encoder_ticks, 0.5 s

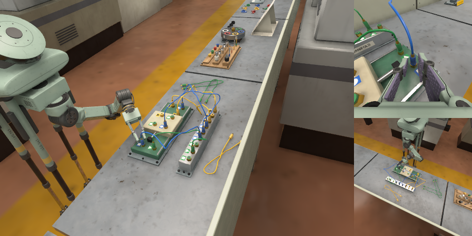R joints -91 55 61 136 92 75 9, 653 61 86, 66 -55 -51, -66 -75 -5, 24. Torso joints 592. Base. Camera 1255 -608 893, -38 67 -63, 90 43 -9
1009,2669,2737,3598,3093,2905,2153,24,592,0,0,2048

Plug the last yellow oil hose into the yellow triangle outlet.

991,2712,2663,3593,3003,2931,2146,24,592,0,0,2048
